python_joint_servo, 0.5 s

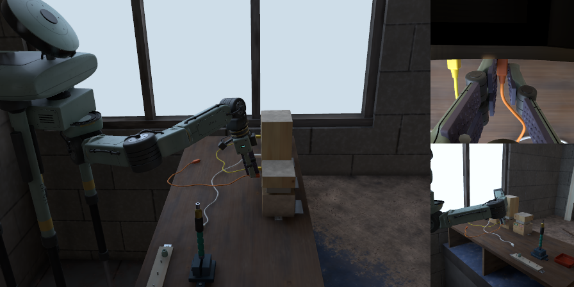R joints 36 103 -84 99 92 -85 54, 777 144 62, 25 5 -97, 19 -98 0, 11. Torso joints 566. Base. Camera 1039 -1153 768, -26 87 -41, 96 27 -5
arm.servo_j([0.623, 1.791, -1.463, 1.731, 1.597, -1.488, 0.934])
arm.gripper.move(0.011)
torso.move(0.566)
base.move(0.000, 0.000, 0.000)

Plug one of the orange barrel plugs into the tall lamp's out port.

arm.servo_j([0.603, 1.783, -1.471, 1.690, 1.569, -1.474, 0.913])
arm.gripper.move(0.000)
